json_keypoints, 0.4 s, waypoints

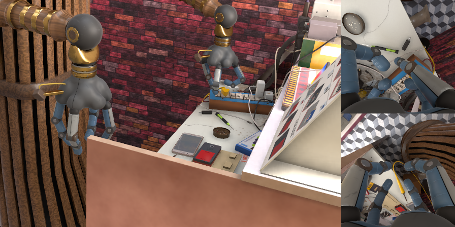R 214 -283 175, 0 0 -100, -18 98 0, 50, tips 0 -35 179, 35 0 178, 0 34 179, -34 0 179. L 354 420 108, 0 0 -100, -97 -22 0, 15, tips 0 0 179, 35 0 132, 0 -35 132, -34 0 132. Base. Camera 768 -1167 739, -32 85 -41, 92 38 8
{"right": {"points": [214.8, -283.1, 295.2, 220.3, -317.4, 175.2, 208.0, -248.9, 175.2], "thumb": [0.0, -34.7, 179.3], "index": [34.5, -0.1, 178.4], "middle": [0.1, 34.5, 178.7], "ring": [-34.3, -0.4, 178.8]}, "left": {"points": [353.9, 420.2, 228.0, 337.2, 415.8, 108.0, 371.5, 423.7, 108.1], "thumb": [0.0, 0.1, 178.9], "index": [34.6, -0.3, 132.1], "middle": [0.1, -34.7, 132.1], "ring": [-34.0, 0.0, 131.8]}, "base": [0.0, 0.0, 0.000]}

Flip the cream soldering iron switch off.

{"right": {"points": [214.6, -283.4, 295.2, 220.1, -317.4, 175.2, 207.9, -249.2, 175.3], "index": [34.0, 0.7, 178.5], "middle": [0.6, 34.1, 178.1], "ring": [-34.2, -0.3, 178.8]}, "left": {"points": [328.3, 524.3, 225.8, 311.8, 519.1, 105.7, 345.3, 529.5, 105.8], "thumb": [0.0, -0.4, 178.5], "index": [34.7, -0.4, 132.0], "middle": [0.1, -34.8, 132.0], "ring": [-33.3, 0.5, 132.6]}, "base": [-0.1, -0.1, 0.000]}
